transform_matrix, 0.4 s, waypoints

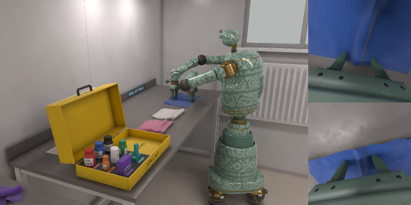R 552 33 14, 1 0 -100, -2 -100 0, 71. L 394 35 14, 0 0 -100, 0 -100 0, 70. Base. Camera -260 2138 667, 41 -86 -30, -90 -43 -1
right matrix: 1.000 -0.015 0.012 0.552 -0.015 -1.000 0.005 0.033 0.012 -0.005 -1.000 0.014; gripper: 0.071
left matrix: 1.000 0.003 0.003 0.394 0.003 -1.000 -0.002 0.035 0.003 0.002 -1.000 0.014; gripper: 0.070
base: 0.000 0.000 0.000

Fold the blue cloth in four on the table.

right matrix: 1.000 -0.011 0.008 0.553 -0.011 -1.000 0.001 0.036 0.008 -0.001 -1.000 0.011; gripper: 0.061
left matrix: 1.000 0.003 0.004 0.395 0.003 -1.000 0.003 0.038 0.004 -0.003 -1.000 0.011; gripper: 0.061
